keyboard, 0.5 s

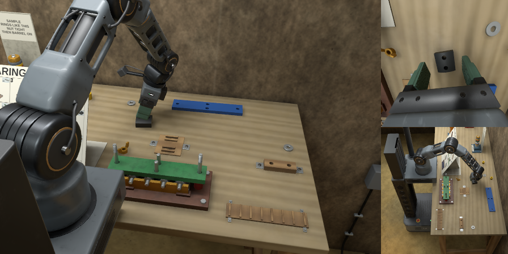R -131 611 909, -34 94 -1, -2 0 100, 70. Base. Camera 1522, 2 60 80, 100 -3 0

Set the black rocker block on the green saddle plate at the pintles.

> a1 f24 s1 e1
